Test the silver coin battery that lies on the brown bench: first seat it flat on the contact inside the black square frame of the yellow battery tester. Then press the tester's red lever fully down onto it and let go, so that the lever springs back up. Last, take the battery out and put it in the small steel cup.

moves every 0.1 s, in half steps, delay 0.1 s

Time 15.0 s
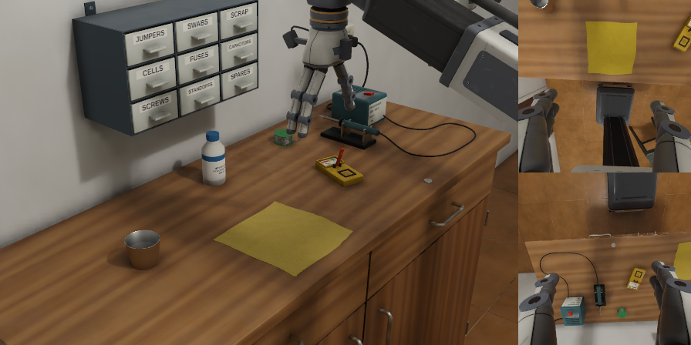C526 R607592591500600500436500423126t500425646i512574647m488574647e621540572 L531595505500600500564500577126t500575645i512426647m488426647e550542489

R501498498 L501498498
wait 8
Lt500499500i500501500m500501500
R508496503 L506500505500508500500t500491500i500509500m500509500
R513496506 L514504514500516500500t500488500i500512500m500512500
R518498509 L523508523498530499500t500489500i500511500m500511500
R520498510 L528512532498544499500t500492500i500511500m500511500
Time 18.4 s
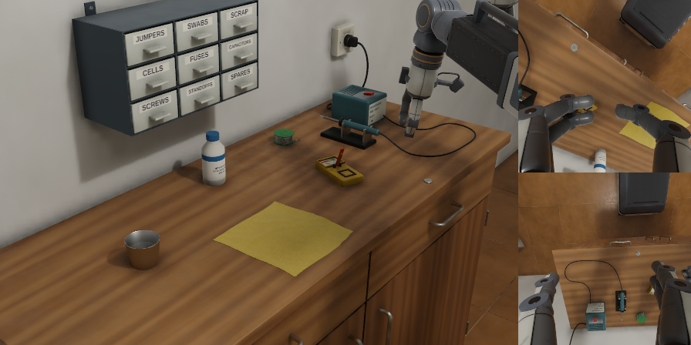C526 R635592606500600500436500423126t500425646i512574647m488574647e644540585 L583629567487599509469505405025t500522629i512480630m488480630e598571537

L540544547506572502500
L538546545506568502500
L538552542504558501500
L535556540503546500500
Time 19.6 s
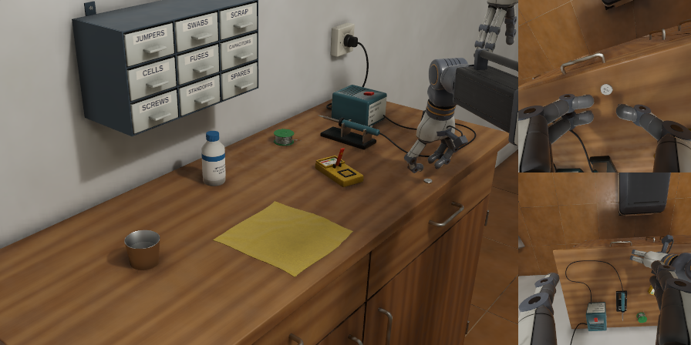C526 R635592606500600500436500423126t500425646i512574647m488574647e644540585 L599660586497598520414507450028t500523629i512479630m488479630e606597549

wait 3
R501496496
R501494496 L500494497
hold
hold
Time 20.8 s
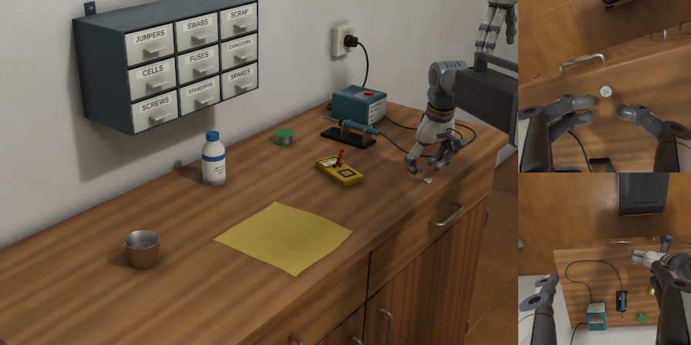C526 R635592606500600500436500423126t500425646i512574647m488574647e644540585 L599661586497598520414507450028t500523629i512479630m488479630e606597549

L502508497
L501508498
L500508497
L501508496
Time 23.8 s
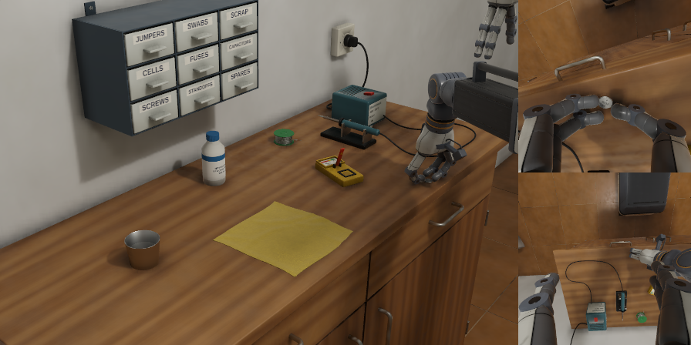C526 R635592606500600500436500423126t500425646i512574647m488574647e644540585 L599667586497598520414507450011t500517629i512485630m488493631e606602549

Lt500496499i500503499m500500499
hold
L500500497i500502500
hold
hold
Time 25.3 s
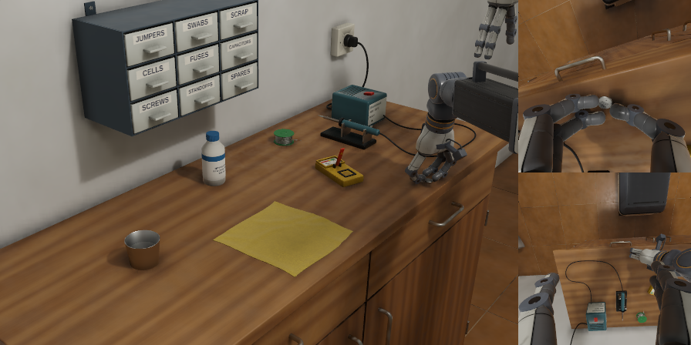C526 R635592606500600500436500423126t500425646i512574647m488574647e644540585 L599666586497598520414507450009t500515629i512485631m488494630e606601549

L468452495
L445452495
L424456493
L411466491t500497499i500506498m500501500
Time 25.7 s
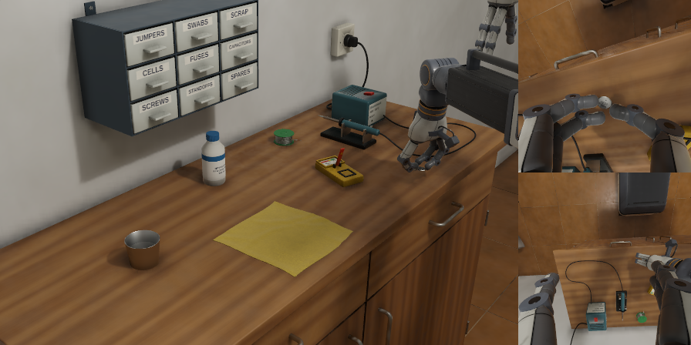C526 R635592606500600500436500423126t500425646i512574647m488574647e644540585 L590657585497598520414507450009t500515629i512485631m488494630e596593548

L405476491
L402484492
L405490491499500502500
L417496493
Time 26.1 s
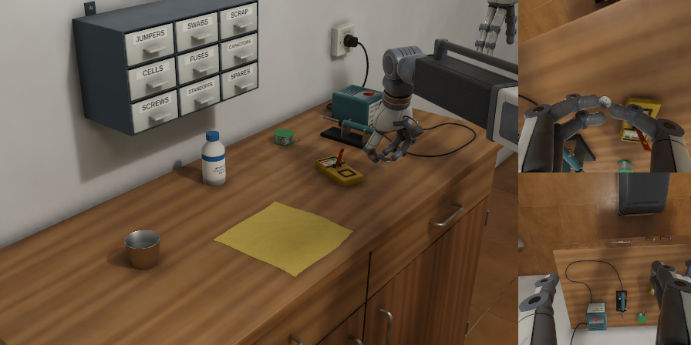C526 R635592606500600500436500423126t500425646i512574647m488574647e644540585 L569653584497598520414507450008t500515630i512485632m488495630e578590548

L430500496
L448504498
L466508498
L483506499
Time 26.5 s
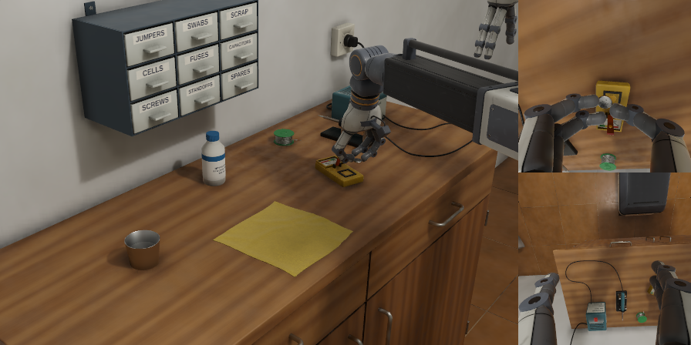C526 R635592606500600500436500423126t500425646i512574647m488574647e644540585 L557653584497598519414507450008t500515630i512485632m488495629e570590549

L496500499
hold
hold
hold
hold
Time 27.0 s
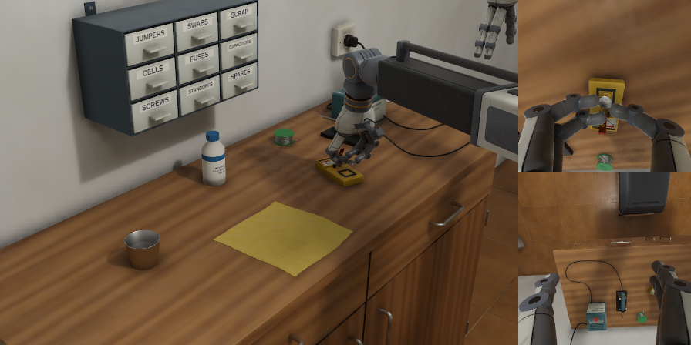C526 R635592606500600500436500423126t500425646i512574647m488574647e644540585 L554654584496598519414507450008t500515630i512485632m488495629e568591549

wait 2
L501498498
L500502500
L498506503
L498508503
L498508503
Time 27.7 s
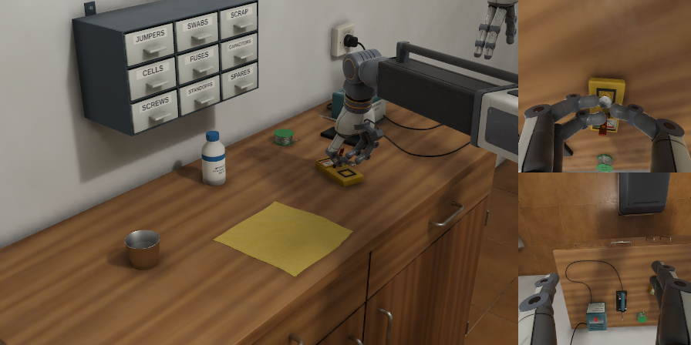C526 R635592606500600500436500423126t500425646i512574647m488574647e644540585 L554656584496598519414507450008t500515630i512485632m488495629e567593550

L498506503i500506497
L498506503503498500500
L498506503
L498506503
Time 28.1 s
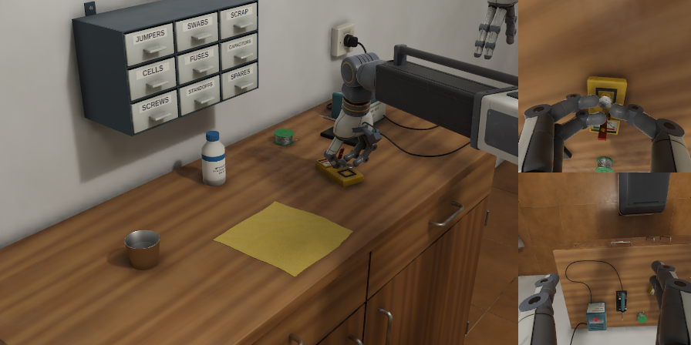C526 R635592606500600500436500423126t500425646i512574647m488574647e644540585 L553658585496598520414507449008t500515630i512485632m488495629e567595550

L498508503
L498508503
L499506502
L500506500
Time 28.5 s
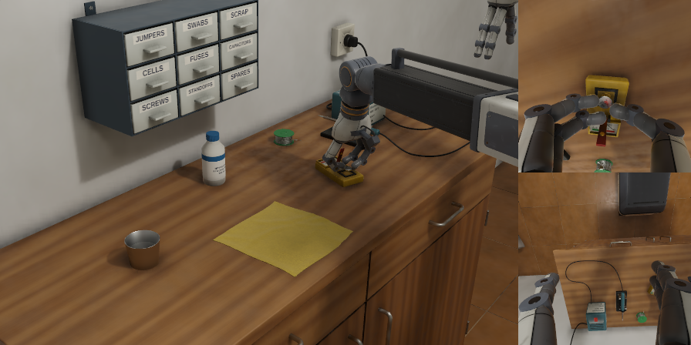C526 R635592606500600500436500423126t500425646i512574647m488574647e644540585 L553660587496598520414507449008t500515630i512485632m488495629e566597551

L501506498
L501506498
L500504497
L498504499
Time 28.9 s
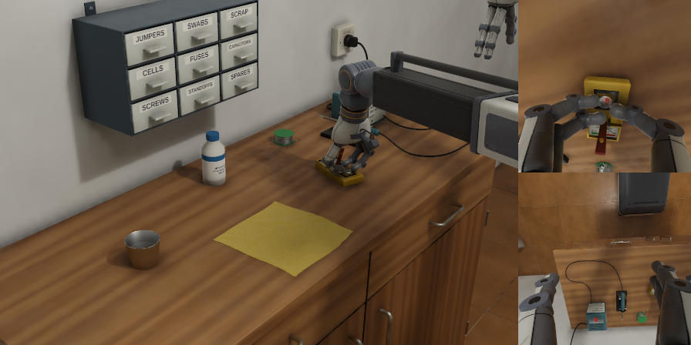C526 R635592606500600500436500423126t500425646i512574647m488574647e644540585 L553662587496598520414507449008t500515630i512485631m488495629e566598551

L501496498
L501496498
hold
hold
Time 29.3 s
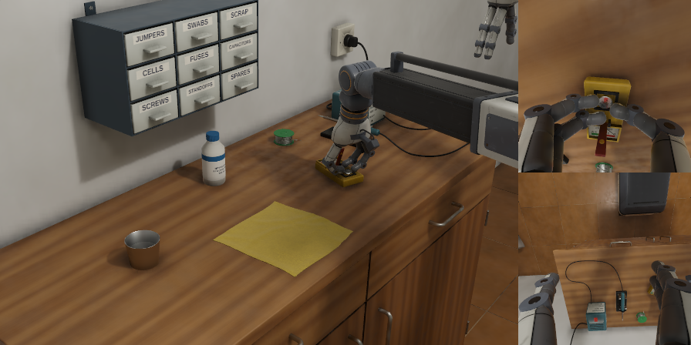C526 R635592606500600500436500423126t500425646i512574647m488574647e644540585 L553662587496598520414507449008t500515630i512485631m488495629e566598552

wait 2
Lt500498499i500503498
Lt500499500i500501500
Lt500501500i500499500m500498500
Lt500503500i500497500m500497500
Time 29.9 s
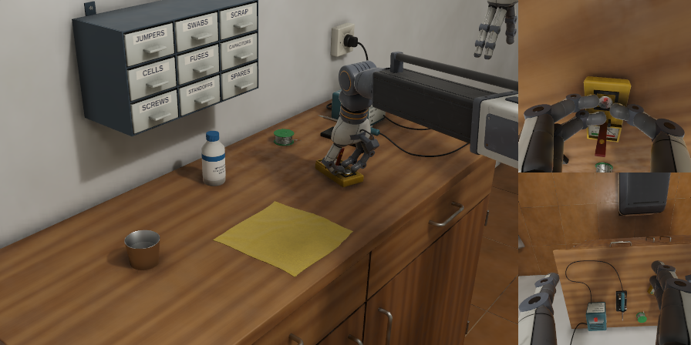C526 R635592606500600500436500423126t500425646i512574647m488574647e644540585 L553662587496598520414507449008t500515630i512485631m488495629e566598551

Lt500505500i500495500m500495500
Li500494500m500491501
Lt500503500i500497500m500490501
Li500501500
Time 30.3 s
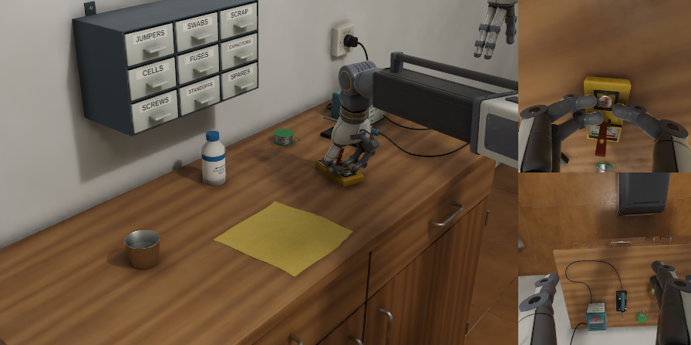C526 R635592606500600500436500423126t500425646i512574647m488574647e644540585 L553662587496598520414507449018t500519630i512480631m488488630e566598552

Lt500501499
Lt500500499
L500492497t500499500
L500482497
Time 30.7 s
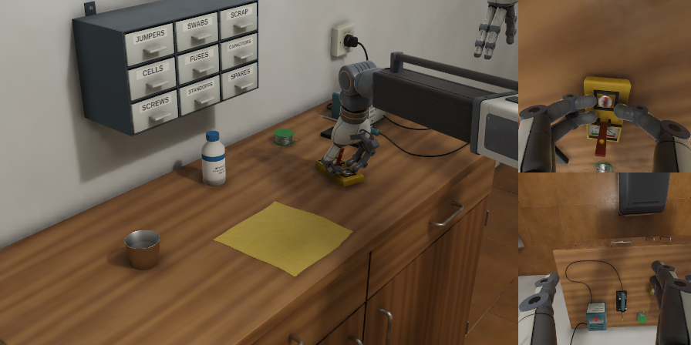C526 R635592606500600500436500423126t500425646i512574647m488574647e644540585 L553662587496598520414507449021t500520629i512482631m488483631e566598551

L501468496502500501500
L504454495506500502500
L501448498508500503500
L498446506508500503500
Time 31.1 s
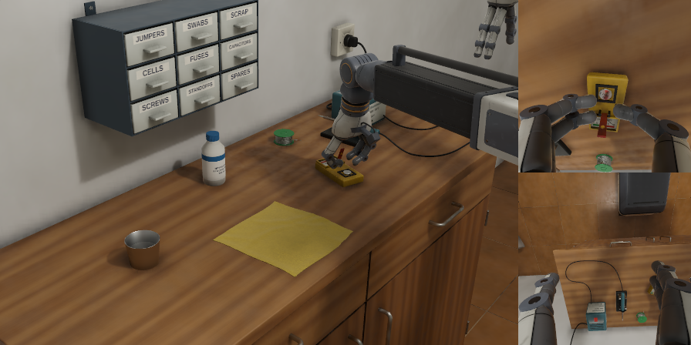C526 R635592606500600500436500423126t500425646i512574647m488574647e644540585 L553655586495597523414508449020t500519630i512482631m488483631e567591549

L494454518508500503500
L490470533508500503500
L490490538508500503500
L497508533506500502500
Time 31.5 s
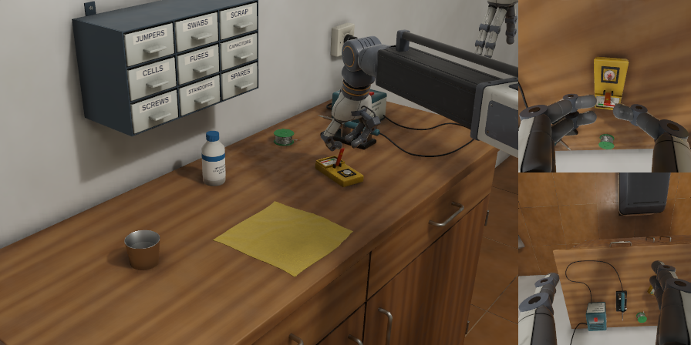C526 R635592606500600500436500423126t500425646i512574647m488574647e644540585 L551647591493596528414508450020t500519630i512482631m488483631e567586551

L501518521504500501500
L504522508
L504518498502500501500
hold
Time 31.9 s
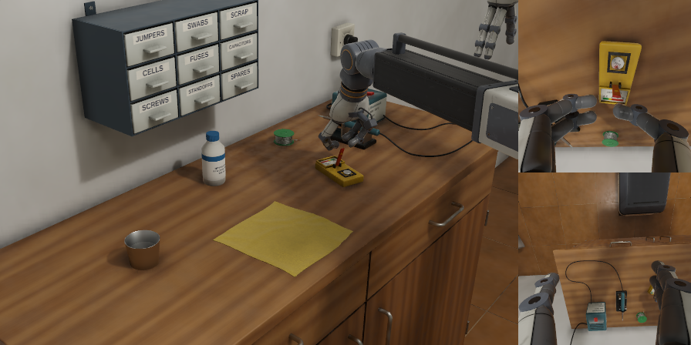C526 R635592606500600500436500423126t500425646i512574647m488574647e644540585 L551651596492595530414509450020t500519630i512482631m488483631e567590555

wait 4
L500498497
hold
hold
hold
L505496494
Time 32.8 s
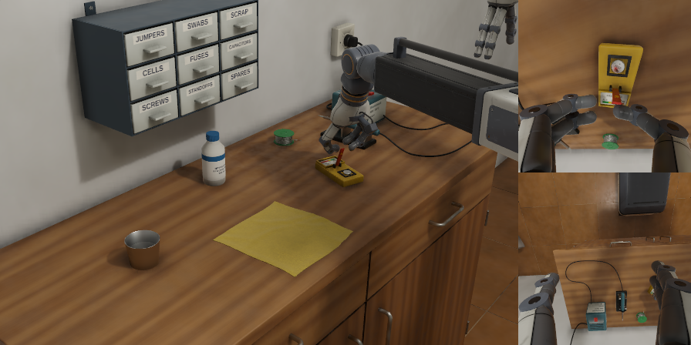C526 R635592606500600500436500423126t500425646i512574647m488574647e644540585 L551652596492595531414509450020t500519630i512482631m488483631e567591554

L511498486
L514500478
L514504476
L514508476
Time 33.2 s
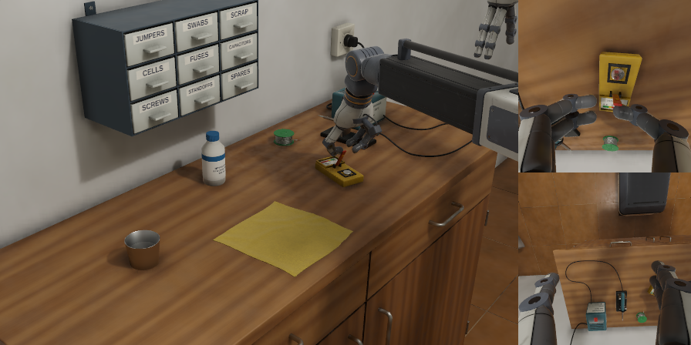C526 R635592606500600500436500423126t500425646i512574647m488574647e644540585 L554653592492595531414509450020t500519630i512482631m488483631e569592550

L514512478
L513514480
L511516483
L508514486
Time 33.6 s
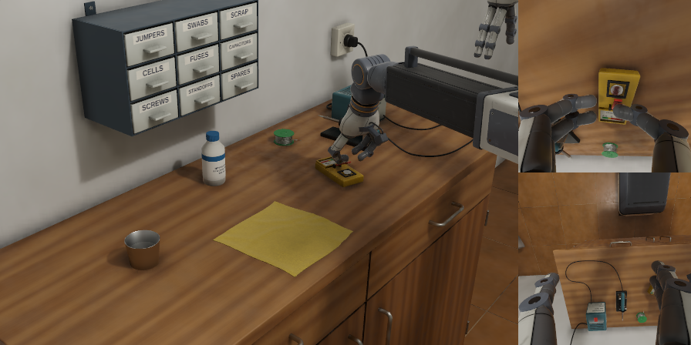C526 R635592606500600500436500423126t500425646i512574647m488574647e644540585 L556656588492595531414509450020t500519630i512482631m488483631e572595546

L506512489
L503510492t500499500
L502506494
L502504494
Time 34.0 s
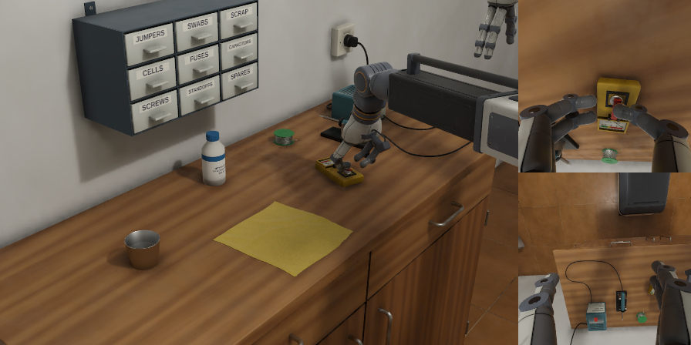C526 R635592606500600500436500423126t500425646i512574647m488574647e644540585 L557659587492595531414509450020t500519630i512482631m488483631e573597545

L501504496
L501502498
L500502500
hold
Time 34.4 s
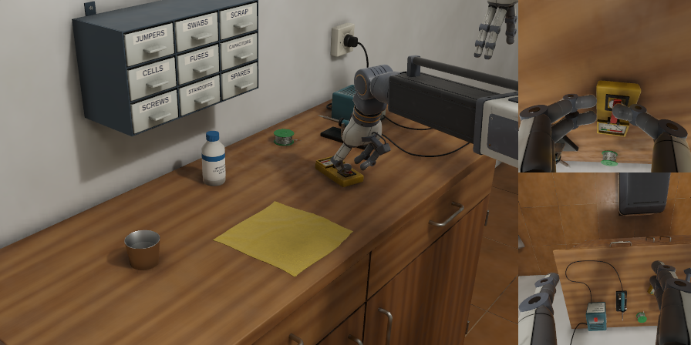C526 R635592606500600500436500423126t500425646i512574647m488574647e644540585 L557660587492595531414509450019t500518629i512482631m488483631e573598545

Lt500501500
Lt500501500
hold
hold
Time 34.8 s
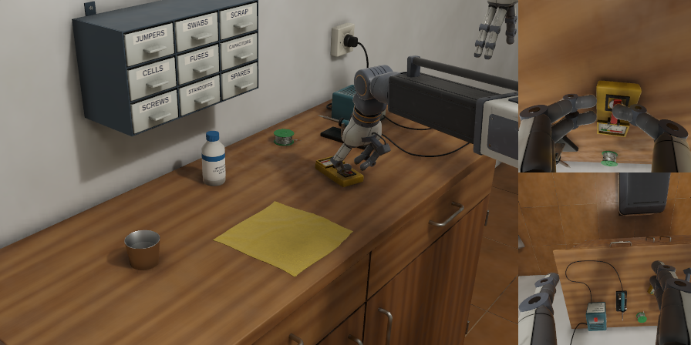C526 R635592606500600500436500423126t500425646i512574647m488574647e644540585 L557660587492595531414508450019t500518629i512482631m488483631e573598545

hold
hold
L500492497t500501501
L500486497
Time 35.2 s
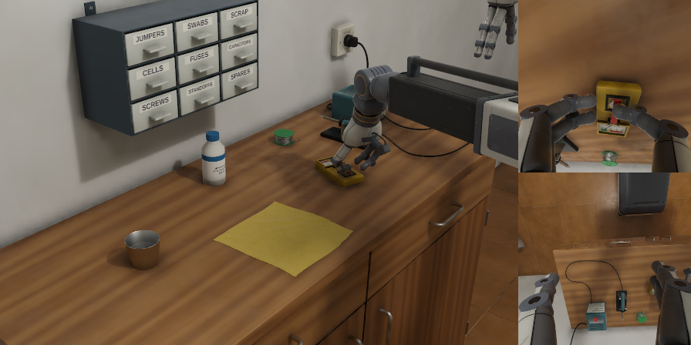C526 R635592606500600500436500423126t500425646i512574647m488574647e644540585 L557660587492595531414508450019t500519629i512482631m488483631e573598545

L498480499498500499500
L496478499494500498500
L490478497494500498500
L484482498494500498500
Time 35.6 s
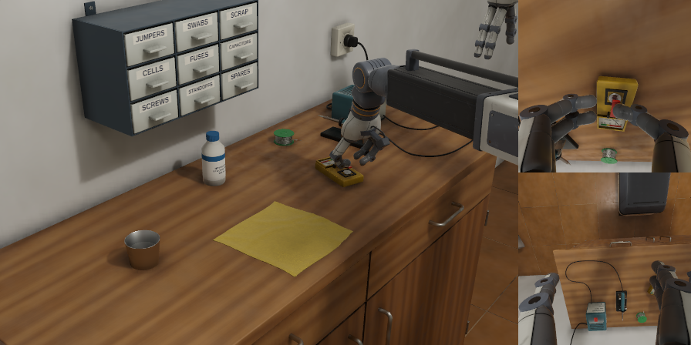C526 R635592606500600500436500423126t500425646i512574647m488574647e644540585 L556656587493596528414508450020t500519630i512482631m488483631e571594547

L484494498492500497500
L484506498492500497500
L488514499494500498500
L496520499494500498500
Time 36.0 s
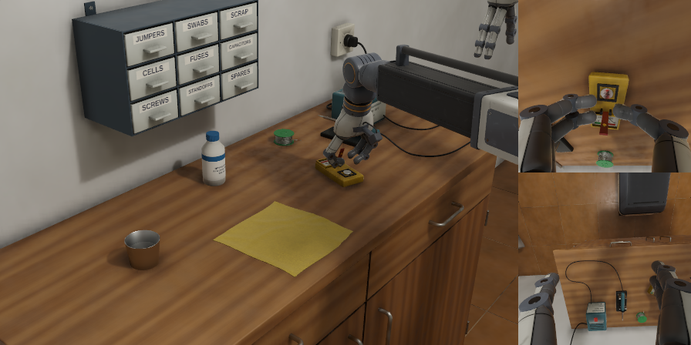C526 R635592606500600500436500423126t500425646i512574647m488574647e644540585 L553657586495597523414507449020t500519630i512482631m488483631e568594549

L498520499
L501516498498500499500
L501510498
L501506498
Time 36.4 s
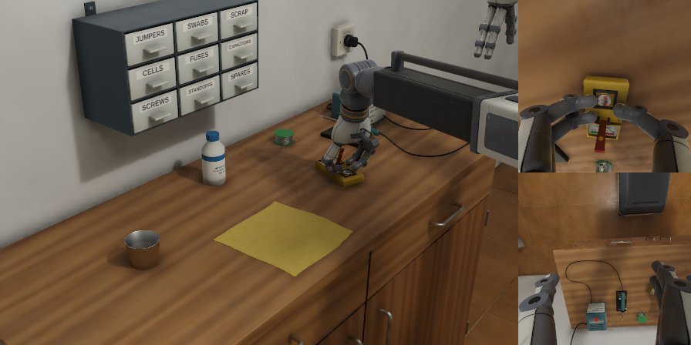C526 R635592606500600500436500423126t500425646i512574647m488574647e644540585 L553662586496598521414507449020t500519630i512482631m488483631e566598551

hold
L500500497
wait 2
Lt500495500i500505500m500505500
hold
Lt500495500i500505500m500505500
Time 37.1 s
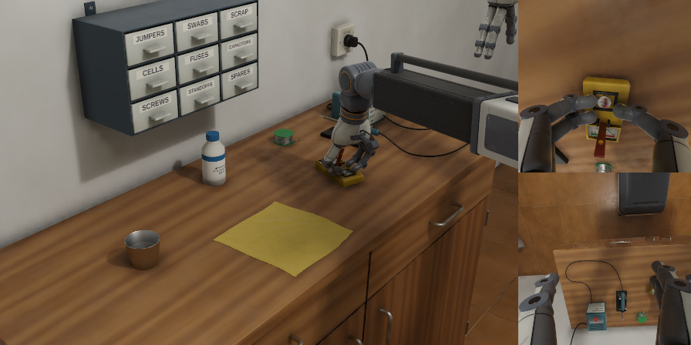C526 R635592606500600500436500423126t500425646i512574647m488574647e644540585 L553662586496598521414507449016t500517630i512484630m488484631e566598551

Lt500501500i500500501m500505500
Lm500505500
Lm500505500
Lm500505500
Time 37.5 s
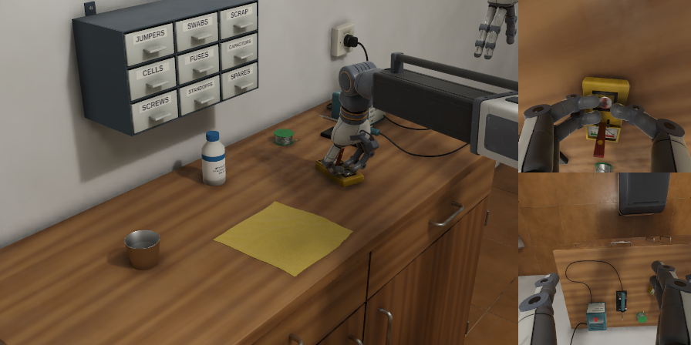C526 R635592606500600500436500423126t500425646i512574647m488574647e644540585 L553662586496598521414507449012t500516630i512485631m488490631e566598551

Lm500505500
Lt500497499i500502499m500501499
Lt500495498i500504498m500501498
Li500504499m500500499
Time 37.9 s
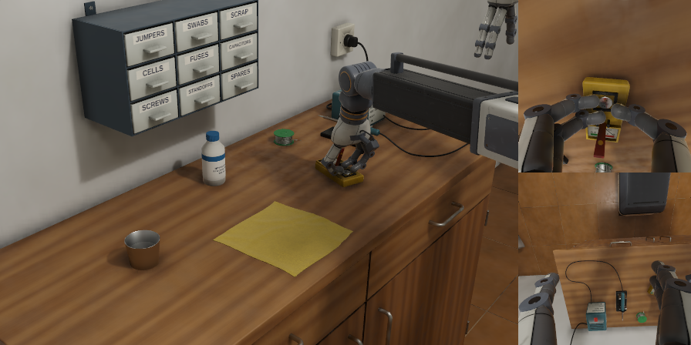C526 R635592606500600500436500423126t500425646i512574647m488574647e644540585 L553662586496598521414507449009t500516629i512486630m488494630e566598551

hold
hold
L501494498
L501488498
L505478497
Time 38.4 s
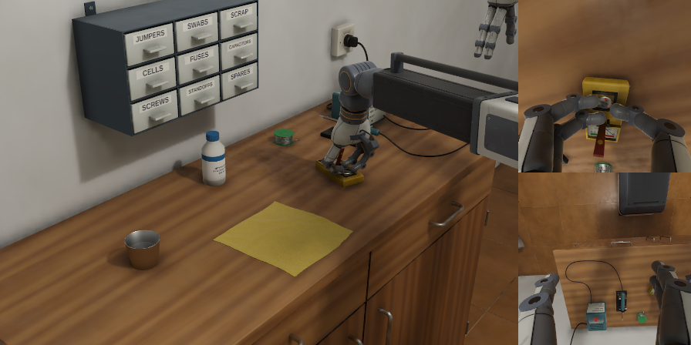C526 R635592606500600500436500423126t500425646i512574647m488574647e644540585 L553661586496598521414507449008t500515629i512485631m488494629e566598551

L510466490t500498499i500504498m500499500
L526458477
L541456461
L550458443500498500500
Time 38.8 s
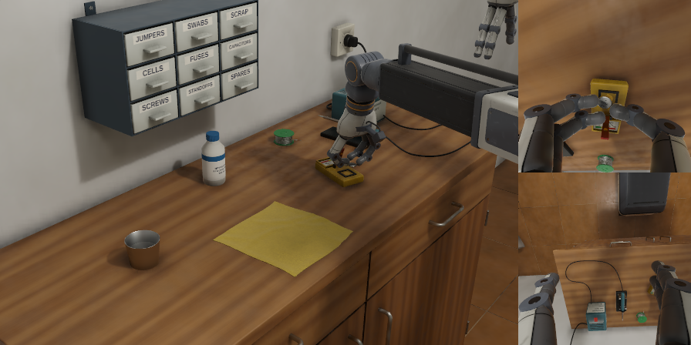C526 R635592606500600500436500423126t500425646i512574647m488574647e644540585 L558654582496598521414507449009t500515629i512485632m488494630e571591546

L547464430
L520472419500494500500
L487476416502492501500
L453482417502488504500
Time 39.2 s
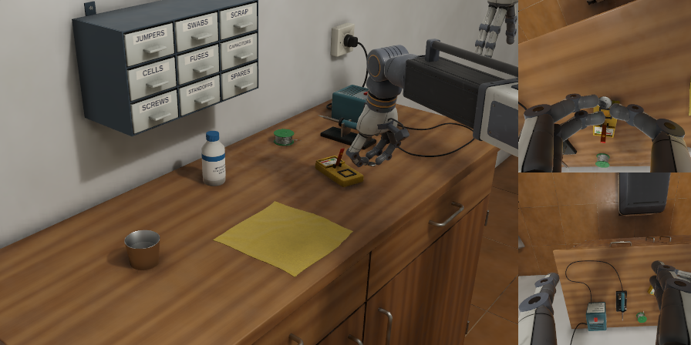C526 R635592606500600500436500423126t500425646i512574647m488574647e644540585 L563648568495598521416507446009t500515629i512485632m488494630e577587534

L432486424502486504500
L420490430502484504500
L414492435502482504500
L411492438502484504500
